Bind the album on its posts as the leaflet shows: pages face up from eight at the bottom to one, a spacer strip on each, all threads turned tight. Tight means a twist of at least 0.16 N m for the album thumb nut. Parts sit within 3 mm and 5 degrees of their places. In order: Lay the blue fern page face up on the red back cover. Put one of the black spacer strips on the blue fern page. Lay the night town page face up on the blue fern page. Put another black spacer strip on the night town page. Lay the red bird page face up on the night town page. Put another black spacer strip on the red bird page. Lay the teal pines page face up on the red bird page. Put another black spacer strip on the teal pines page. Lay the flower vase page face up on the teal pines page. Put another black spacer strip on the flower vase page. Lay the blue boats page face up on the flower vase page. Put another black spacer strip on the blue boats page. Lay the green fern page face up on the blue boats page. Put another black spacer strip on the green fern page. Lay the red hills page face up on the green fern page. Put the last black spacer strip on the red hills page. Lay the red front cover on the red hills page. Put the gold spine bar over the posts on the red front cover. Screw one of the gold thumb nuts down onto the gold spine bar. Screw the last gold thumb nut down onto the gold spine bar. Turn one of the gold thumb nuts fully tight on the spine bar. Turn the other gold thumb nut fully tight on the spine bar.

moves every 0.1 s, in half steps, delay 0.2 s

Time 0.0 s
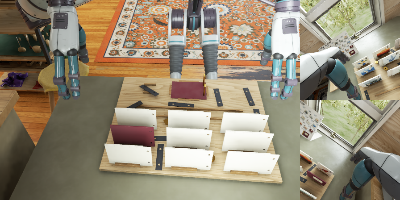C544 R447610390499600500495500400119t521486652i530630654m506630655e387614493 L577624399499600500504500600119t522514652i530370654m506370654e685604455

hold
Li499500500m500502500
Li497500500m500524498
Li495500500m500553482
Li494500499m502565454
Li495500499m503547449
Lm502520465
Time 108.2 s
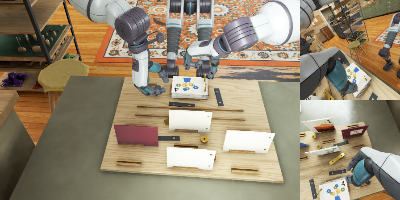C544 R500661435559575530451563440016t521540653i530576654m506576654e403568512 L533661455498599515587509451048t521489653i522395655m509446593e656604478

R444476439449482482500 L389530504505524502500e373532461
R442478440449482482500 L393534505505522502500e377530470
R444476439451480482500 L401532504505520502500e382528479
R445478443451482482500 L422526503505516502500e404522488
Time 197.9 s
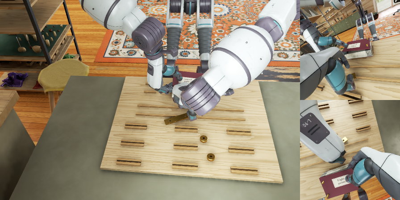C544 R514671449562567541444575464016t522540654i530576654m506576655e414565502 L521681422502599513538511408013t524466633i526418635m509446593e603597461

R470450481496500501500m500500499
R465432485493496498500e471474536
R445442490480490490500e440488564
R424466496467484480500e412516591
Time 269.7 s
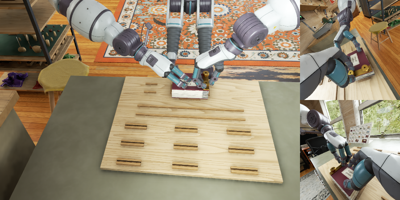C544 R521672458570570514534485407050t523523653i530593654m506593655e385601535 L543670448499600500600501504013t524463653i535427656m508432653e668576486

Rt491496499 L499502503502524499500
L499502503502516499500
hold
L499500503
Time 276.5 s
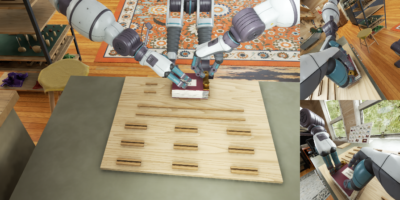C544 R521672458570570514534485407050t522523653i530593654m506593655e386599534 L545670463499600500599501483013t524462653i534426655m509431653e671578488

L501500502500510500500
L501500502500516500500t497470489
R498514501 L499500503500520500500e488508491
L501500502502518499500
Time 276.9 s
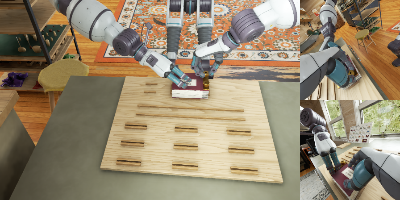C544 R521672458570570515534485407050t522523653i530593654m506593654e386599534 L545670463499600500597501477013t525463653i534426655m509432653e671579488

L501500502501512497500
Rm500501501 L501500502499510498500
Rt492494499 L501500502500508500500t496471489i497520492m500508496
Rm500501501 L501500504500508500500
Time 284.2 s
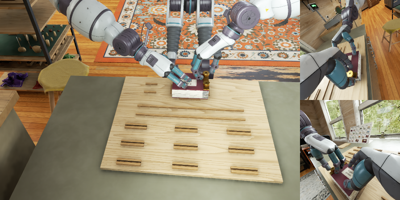C544 R521672458570570514534485407050t522523653i530593654m506593655e386599534 L545670463500600500593500537034t521469653i533415654m509415655e676577492

Lt500499500i500503500m500504500
Lt500502500i500503500m500504500
Lt500502500i500503500m500504500
L499502498500502500500t500501500i500503500m500504500
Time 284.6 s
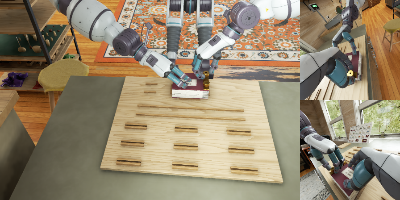C544 R521672458570570514534485407050t522523653i530593654m506593654e386599534 L545670463500600499593501537025t522466653i533419654m509422654e676577492

L499502498500510500500i500504500m500504500
Rt491494499 L499502498500518500500m500505500e492480495
L499500498502522499500i500504500m500499500
L500500500502522499500i500504500
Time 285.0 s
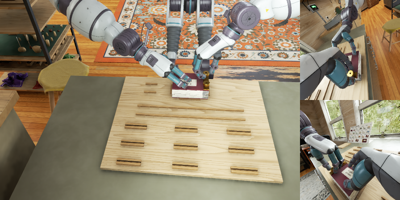C544 R521672458570570514534485407050t522523653i530593654m506593654e386599534 L545670463500600499594501534022t521467653i533423654m509426654e676577492

Rt491495500 L500502500500524500500t500493499i500501500m499504499
L500502500500524500500t501482496i499505498m499510497
L500502500502524499500t502476493i498509496m499513495
Rm499500500 L500502500502522499500t502476492i498510496m499512494
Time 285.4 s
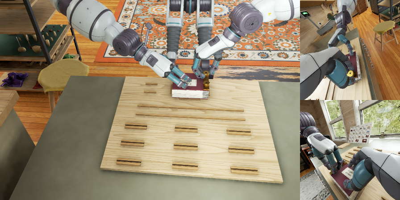C544 R521672458570570514534485407050t522523653i530593654m506593654e386599534 L545670463500600499598501518020t521466653i534425655m509426654e674573491

L500500500500522500500t502476492i498512496m499513494
L500500500500524500500t501476492m499513494
L500500500502524499500t500473491i498514496m499514494
Rt491496500 L498500501502524499500t500471489i498516494m499515493e493512492
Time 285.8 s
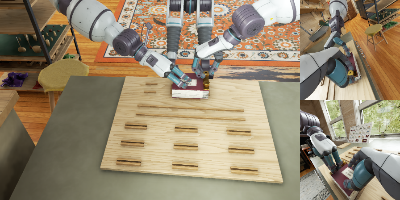C544 R521672458570570514534485407050t522522653i530593654m506593654e386599534 L545670463500600499600500501015t523463653i533426654m508429654e673575490

L498502501500524500500t499471489
L500502500500524500500i498515494
Rm500500501 L500500500502522499500
L498500501502522499500t496471490
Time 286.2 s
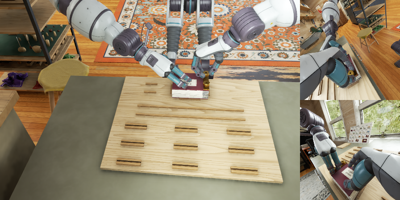C544 R521672458570570514534485407050t522523653i530593654m506593654e386598534 L545670463499600499599501483014t525463653i533426654m507431654e672579488

L498500501
L498500501500506500500
Lt494471489m501512494
hold
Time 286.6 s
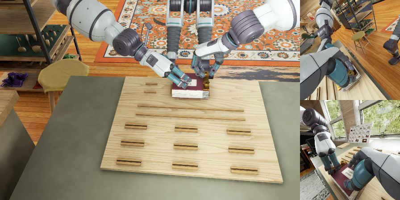C544 R521672458570570514534485407050t522522653i530593654m506593655e386599534 L545670463499600500595501469013t527462653i534426654m507432654e670582487

L500500500
L500500500t493471489m500512494
hold
hold
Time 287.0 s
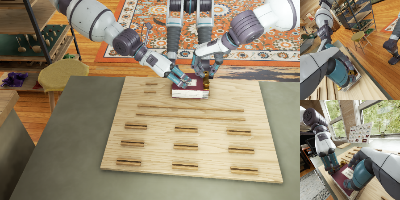C544 R521672458570570514534485407050t522523653i530593654m506593655e386599534 L545670463499600500595501469013t524462653i534426654m509432654e670582487

Lt499476492i497513495m499510495
Rm499501500 Lt499490497i499506498m499504498
Lt501500500i500499500m500499500
Rt491496500 Lt501500500
Lt500501500i500499500
Rt491496500 Lm500499500
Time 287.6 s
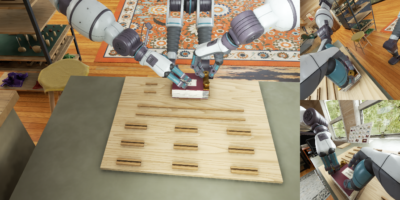C544 R521672458570570514534485407050t522523653i530593654m506594655e386599534 L545670463499600500595501468016t521464653i534424654m509431654e670582487

Lt500501500i500498500m500498500
Lt500505500i500494500m500492500
Lt500508500i499491500m500485500
Lt500506500i499494500m500483499
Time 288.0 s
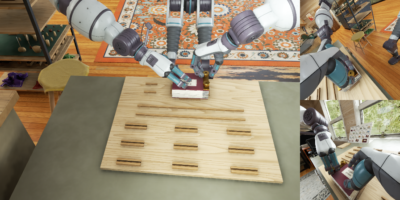C544 R521672458570570514534485407050t522523653i530593654m506594655e386598534 L545670463499600500595501468020t521466653i534422654m509428654e670582487

Rm500499500 Lt500502500m500491500
Lt500498500m500499500
hold
hold
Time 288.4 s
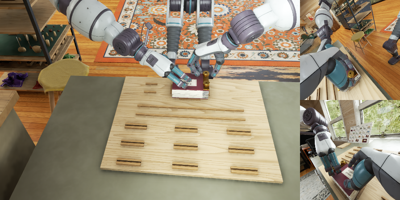C544 R521672458570570514534485407050t522523653i530593654m506594655e386598534 L545670463499600500595501468038t521472653i533415654m509412654e670582487

L499502498500498500500
Rt492495499 L499502498500490500500
L500502500500478500500
L502502499500466500500
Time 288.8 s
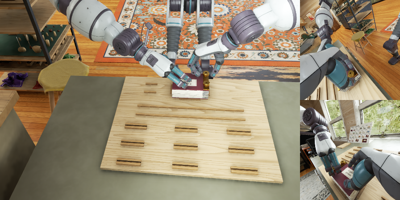C544 R521672458570570514534485407050t522523653i530593654m506594655e386598534 L545670463499600500595501470035t521470653i533415654m509414654e670582487

Rm500499500 L502500499500458500500e511470513
L499500498500454500500
L499500498500452500500m500500501e505462509
Rt492496500 L500502500500454500500
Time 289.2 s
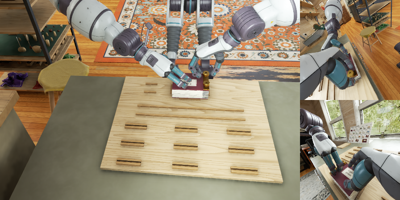C544 R521672458570570514534485407050t522523653i530593654m506593654e386598534 L545670463500600500600500496035t521470653i533415654m509414654e673578489

L500500500500458500500
L499500498500466500500
L499500498498474501500
L499502498498484501500
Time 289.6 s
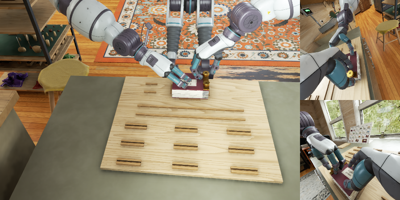C544 R521672458570570514534485407050t522523653i530593654m506593654e386599534 L545670464500600500596500528035t521470653i533415654m509414655e674573491

hold
hold
hold
hold
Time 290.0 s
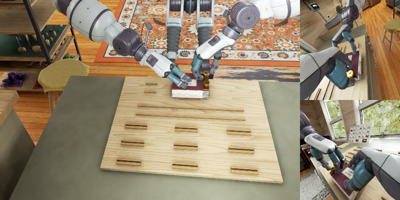C544 R521672458570570514534485407050t522523653i530593654m506593654e386599534 L545670463500600499593500537035t521470653i533415654m509414655e675575492

Rt491496501m499499500
L500502500
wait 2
Rm500499500 Lm500502500
Lt500496500i500504500m500505500
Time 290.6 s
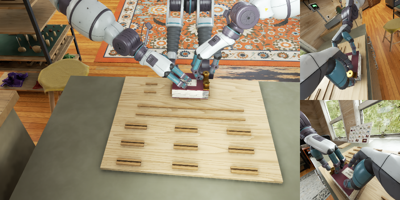C544 R521672458570570514534485407050t522523654i530593654m505593654e386598534 L545670464500600499593500537035t521470653i533415654m509414655e675576492

Rt492495499 Lm500506500
Lt500496500i500505500m500506500
Lt500496500i500505500m500506499
Li500505500m500506500
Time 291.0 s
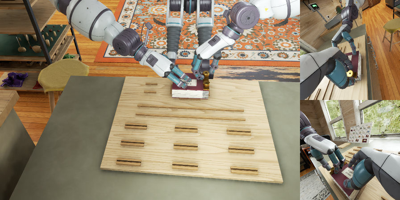C544 R521672458570570515534485407050t522523654i530593654m505593654e386598534 L545670464500600499593500537028t521467653i533418654m509419655e675576492

Lt500501500i500505500m500505500
Lt500502500i500505500m500505500
Li500505500m500500499
Lt501490498i499504499m500504498
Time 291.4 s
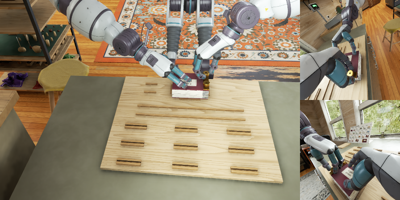C544 R521672458570570514534485407050t522523653i530593654m506593654e386598534 L545670464500600499593500537020t521465653i533424655m509425655e675576492

Lt502478494i498508496m499509495
Lt503473492i498511495m499512495
Lt502479494i499509496m499510496
Li499510497m500510496
